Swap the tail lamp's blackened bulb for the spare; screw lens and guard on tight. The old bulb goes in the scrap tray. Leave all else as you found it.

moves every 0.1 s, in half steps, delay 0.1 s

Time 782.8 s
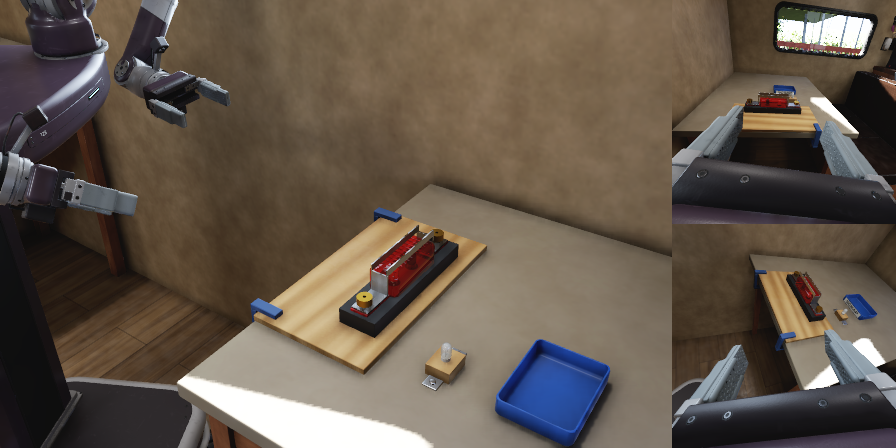C532 R418624463579550535557460429094e380529426 L434625554573507432432510427094e408564627

hold
L501502498510502495500
R502502501500498503500 L503506497527506487495
R503504503499496504500 L505510494549510477500
R505506504498496506496 L508514491566516467497
R507508504498498506500 L509516489577524460500
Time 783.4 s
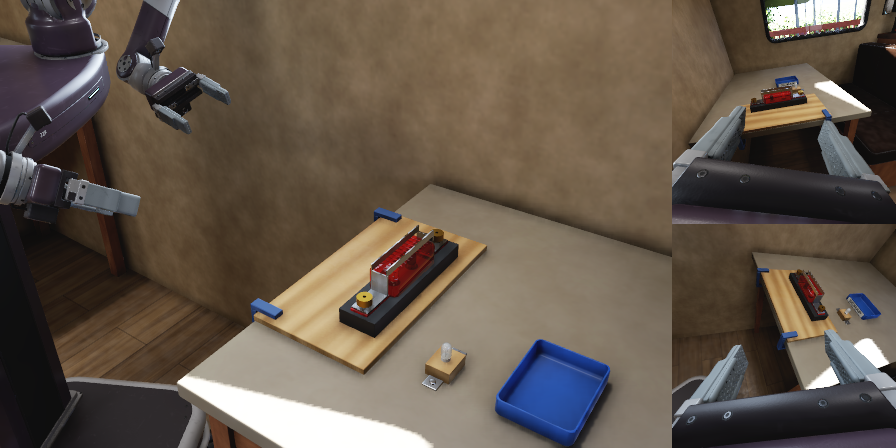C532 R419625463577552536559460430090e381529426 L435627553571516431431537437086e411560624

R509508505499496507497 L509516489580530456496
R508510507498494509500 L509518489583534453500
R508512507496494510496 L509518489582538451497
R512514508495496512500 L508516491577542453500
R515516510494496513496 L509516492577544453496
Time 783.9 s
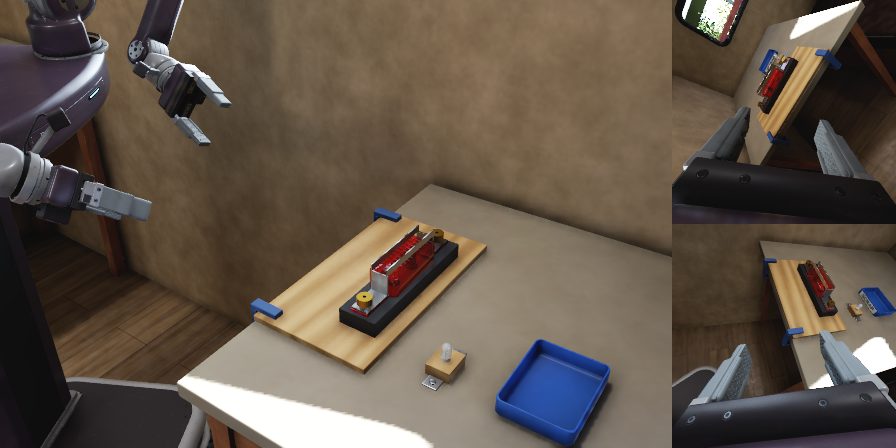C532 R422628465571559538565464433083e388527431 L438632551562540432451587506079e420547611

R516516512492496512500 L511516494575546453500
R518516510492496512495 L508516494572550454497
R518520510492498512500 L508516494572554454500
R519522511492500512495 L510516495570556455496
R521522513491502513500 L511514494568558455500
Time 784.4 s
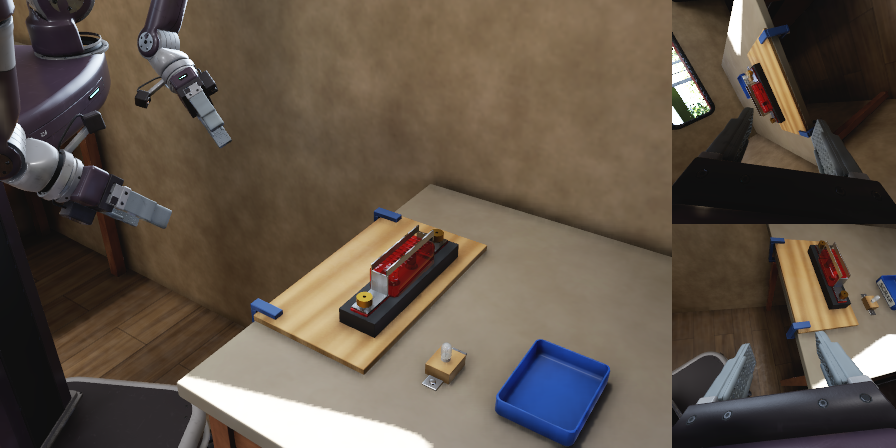C532 R427633468563569536571467437069e397525441 L442636549554559440508567574068e424537595

R522520511490504512494 L510514495566560457497
R525520511491508511500 L510514495566560457500
R525522511492510509495 L511512496565562458496
R525522511492510509500 L511512496564564460500
R522522511493512508496 L512512495564566460497
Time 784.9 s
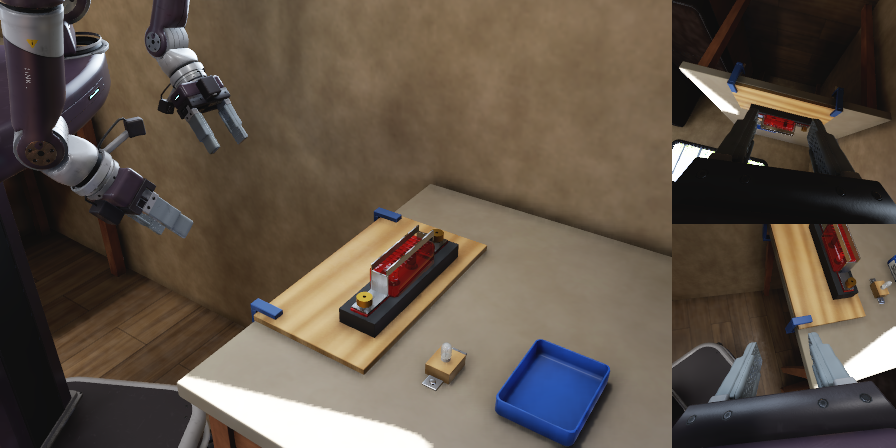C532 R435639472557577527570470435058e405526454 L446640547550572452568502574061e423531579

R522518511493514505500 L512512495564566463500
R521518510493514505496 L511512496563568464496
R519516509496516505500 L512512495563570467500
R518514507497516503497 L514512496563568467496
R518512507497514503500 L515512495564570468500
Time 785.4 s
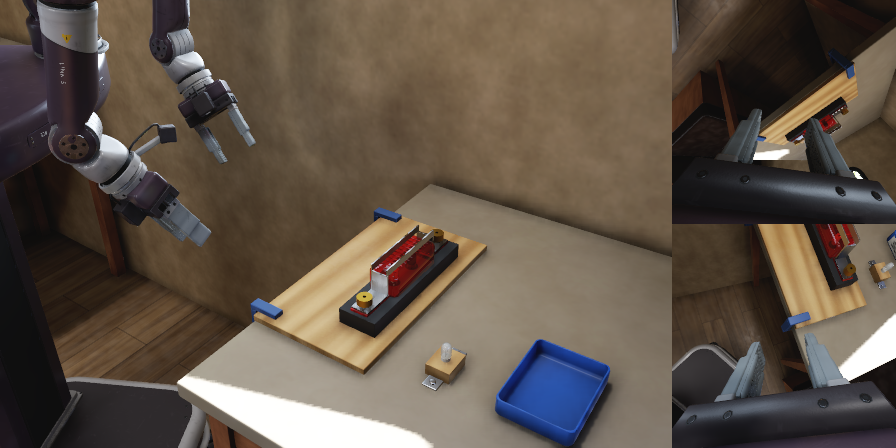C532 R441644475556581515563471428047e410529465 L450644545550580466586449506050e419529566

R516512506497512503500 L514512496565570471496
R512510505499512502500 L512512495563572476500
R510508504500512500496 L515512495561570479497
R509506505500510500500 L512510495555564482500
R507506504499508502500 L510508495547554485500
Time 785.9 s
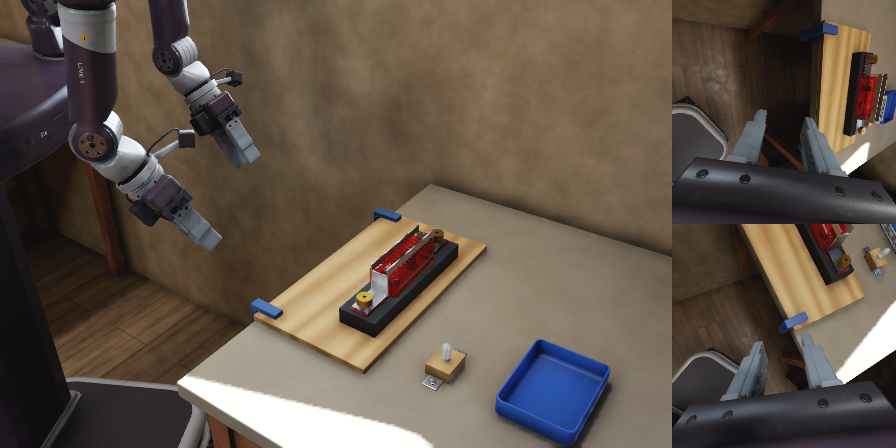C532 R445648476556583508554471421043e412531472 L454648543552583481550452428043e414531557

R507504504499506502500 L508504497536542489500
R506502502500504500500 L504504498525530493500
L504502498515518495500
R499500502500502500500
hold
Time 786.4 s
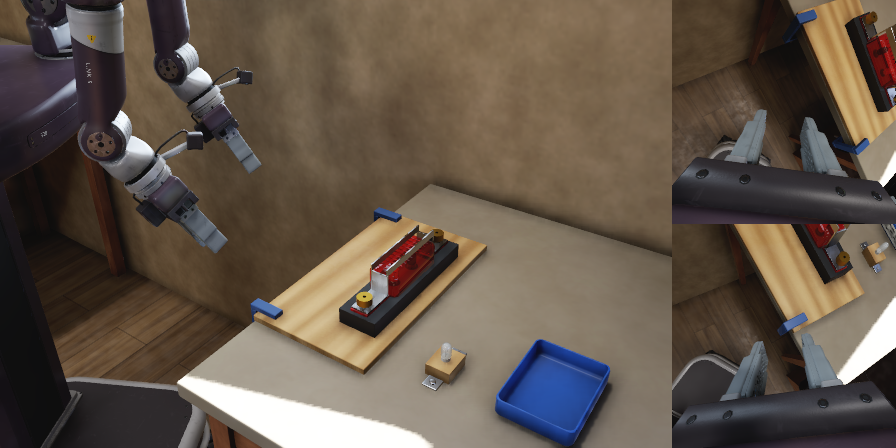C532 R447649477555583506551471419043e413532474 L456649542554583487522471407043e413533553

hold
R498498499
hold
L497498500
R497498500 L497496500
hold
L497498500
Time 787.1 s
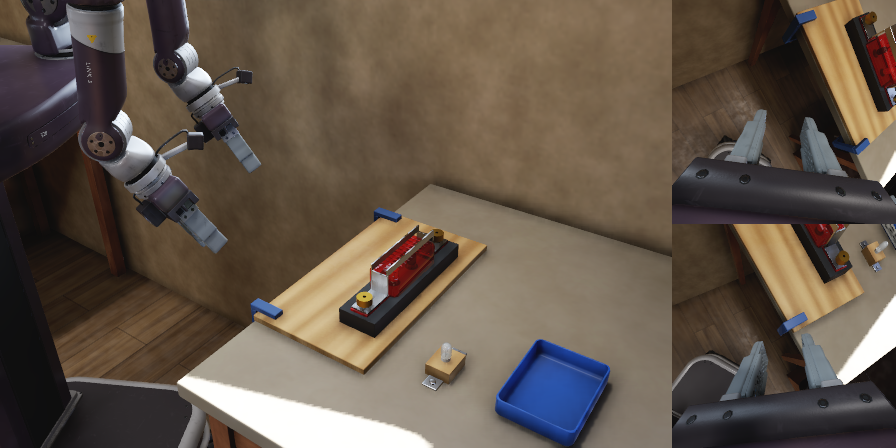C532 R447649477555583505551472419043e413532474 L456649543554583487522471407043e413533553

L497498500
hold
B501501499
B505504495
B513510487
B522517477
B530523469
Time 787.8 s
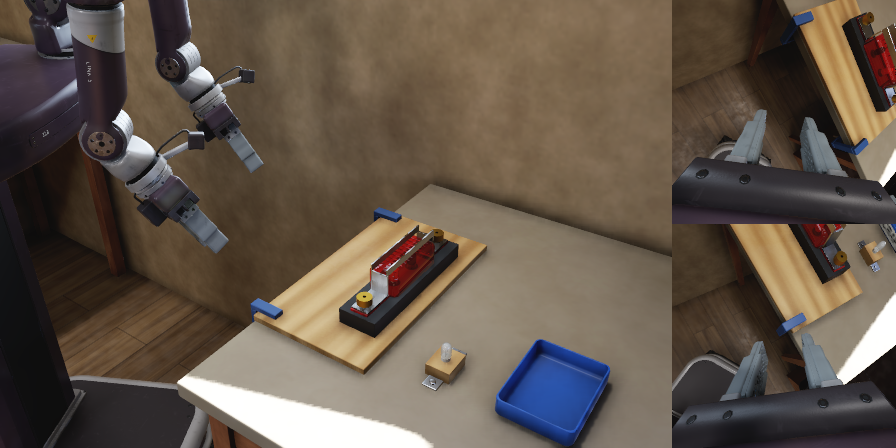C532 R448649476556583505549471418043e415532475 L458648542554583486520471406043e417533554

B537528461
B544532455
B549536449
B553539445
B555540444
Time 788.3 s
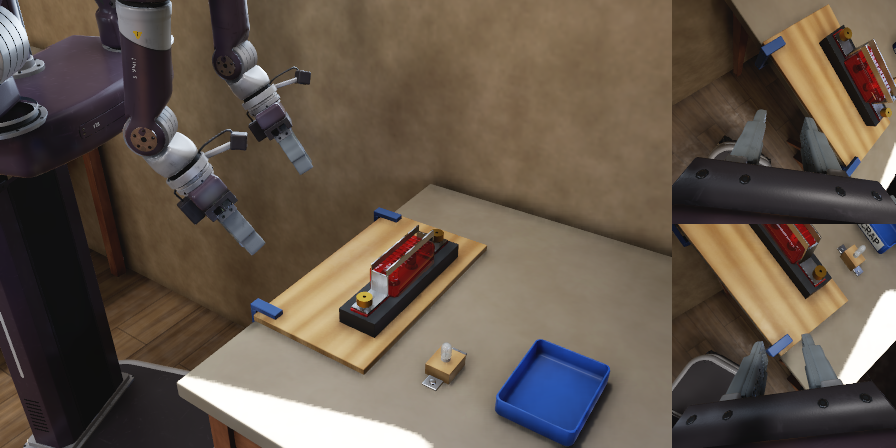C532 R465649474556583496537471411043e431532477 L485648537551583478506471404043e444533555

B555540444
B553539445
B551537447
B546534452
B540530458
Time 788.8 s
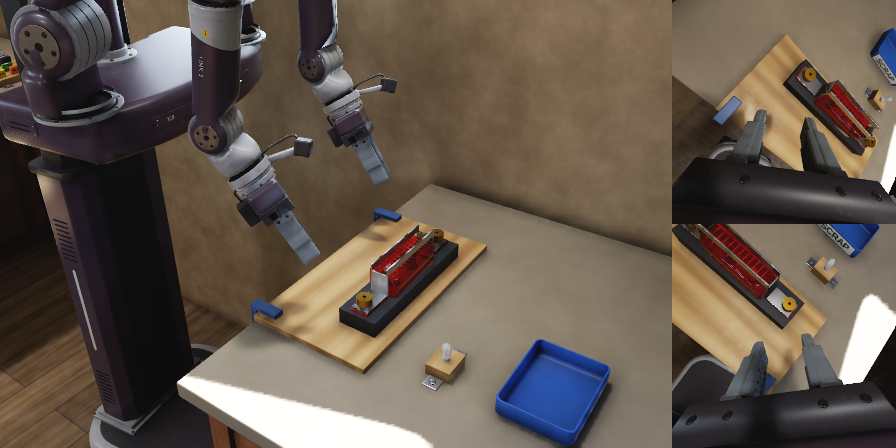C532 R486649467553583485518471406043e453532477 L519649525545583468486471405043e482533550

B534526465
B526520473
B518514482
B509507491
hold
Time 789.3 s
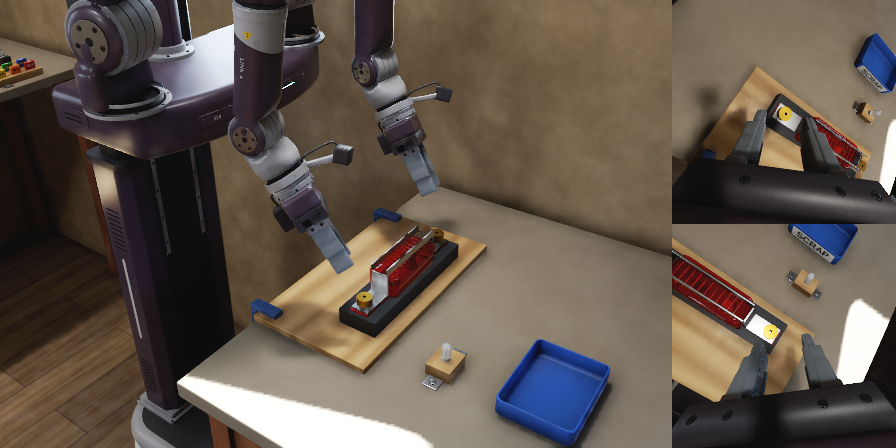C532 R498649461551583479506471404043e466532475 L537649514541583463475471408043e504533544

hold
hold
hold
hold
hold
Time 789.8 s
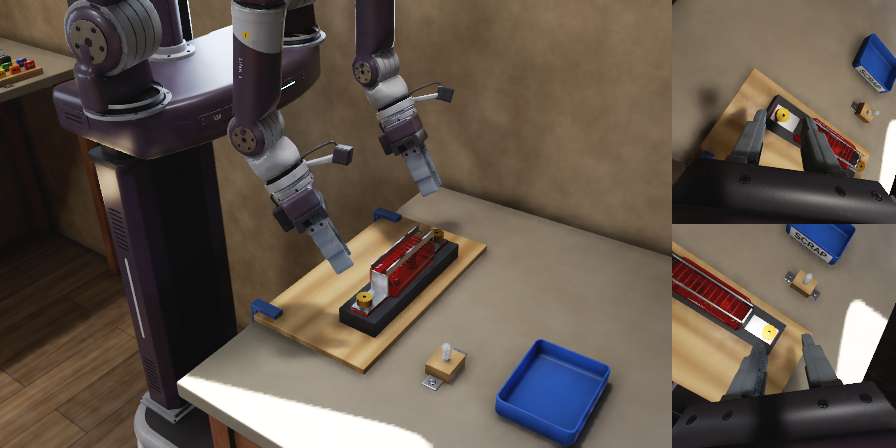C532 R498649460551583478506471404043e467532474 L537649514541583463475471408043e505533543

hold
hold
R502504501503502505500 L498504499505502504500
R506512502508502512500 L500512494511506509500
R509520505513504519500 L501518490519510514500
